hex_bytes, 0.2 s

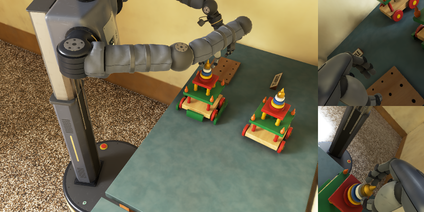R 206 846 1077, 0 100 1, -95 0 33, 30, tips 15 24 125, 24 69 126, 6 69 125, -10 40 66, -21 39 60. L 312 949 1310, 0 100 0, -79 0 61, 40, tips 15 -19 124, 24 -74 125, 7 -74 125, -10 -40 66, -22 -39 59. Base. Camera 1101, 0 71 70, 100 0 0

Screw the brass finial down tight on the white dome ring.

7FC7FF8037FF8027F5AF2800800800800800800800800800800800800800800800800800800800800800970800800800800800800800800800800800800800800800800800800
